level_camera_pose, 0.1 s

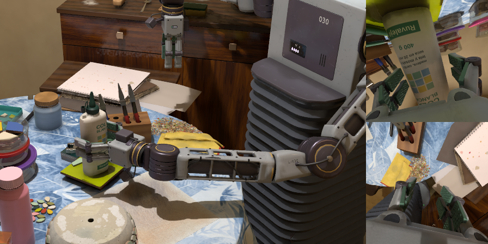R -13 680 1587, 0 100 1, -16 -1 99, 60. L -216 769 1248, -85 4 53, -53 0 -85, 100. Camera 1659, 2 50 87, 100 -3 0
R497670647500600501484499599060 L446692562415504553447500415100

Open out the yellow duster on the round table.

L450692559415504553447500415100
